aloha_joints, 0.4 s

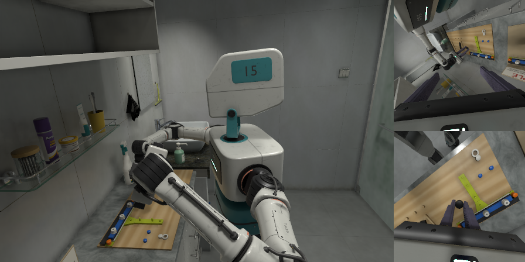R joints 85 45 -82 108 -91 96 -60, 436 -194 111, -1 0 -100, 85 53 -1, 25. L joints 106 77 -70 111 145 -71 26, 381 170 423, 16 -86 -48, 39 50 -77, 128. Torso joints 381. Base. Camera 296 804 765, -11 -94 -33, -99 13 -7
[1.856, 1.348, -1.228, 1.936, 2.524, -1.238, 0.456, 1.00, 1.491, 0.790, -1.424, 1.883, -1.592, 1.681, -1.042, 0.19, 0.381, 0.000, 0.000, 0.000]

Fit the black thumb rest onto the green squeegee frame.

[1.856, 1.348, -1.228, 1.936, 2.525, -1.238, 0.456, 1.00, 1.495, 0.578, -1.443, 1.515, -1.639, 1.655, -1.497, 0.12, 0.381, 0.000, 0.000, 0.000]
